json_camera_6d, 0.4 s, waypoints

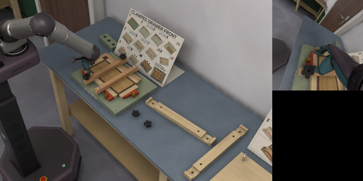R -270 -113 2010, 0 71 71, -37 -66 66, 45, tips 16 22 124, 24 82 125, 6 82 125, -10 41 66, -22 39 60. Base. Camera 1440, 0 -70 -71
{"arm": {"position": [-0.270, -0.113, 2.010], "rotation": [-0.930, 0.262, -0.259, -0.369, -0.659, 0.656], "gripper": 0.045, "thumb": [0.016, 0.022, 0.124], "index": [0.024, 0.082, 0.125], "middle": [0.006, 0.082, 0.125], "ring": [-0.010, 0.041, 0.066], "little": [-0.022, 0.039, 0.060]}, "base": [0.000, 0.000, 0.000]}

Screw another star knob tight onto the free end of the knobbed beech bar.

{"arm": {"position": [-0.276, -0.088, 1.988], "rotation": [-0.929, 0.264, -0.259, -0.370, -0.659, 0.655], "gripper": 0.058, "thumb": [0.013, 0.008, 0.123], "index": [0.024, 0.082, 0.125], "middle": [0.006, 0.081, 0.125], "ring": [-0.010, 0.041, 0.066], "little": [-0.021, 0.039, 0.059]}, "base": [0.000, 0.000, -0.001]}
